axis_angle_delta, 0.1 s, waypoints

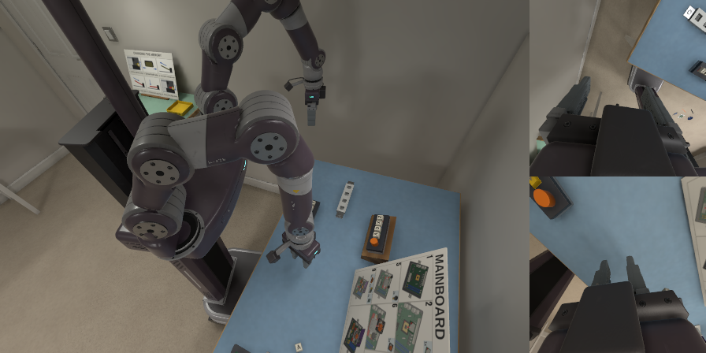R 335 -108 77, 1 0 -100, 83 -56 1, 32. L 327 428 206, 0 0 -100, 0 -100 0, 94. Base. Camera 383 -417 805, -23 63 -74, 97 19 -13

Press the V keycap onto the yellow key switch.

right position: 0.4 -9.9 -0.2; rotation: -0.01 0.00 -1.00 13.4
left position: 0.0 0.0 0.0; rotation: 0.96 -0.29 0.02 0.1
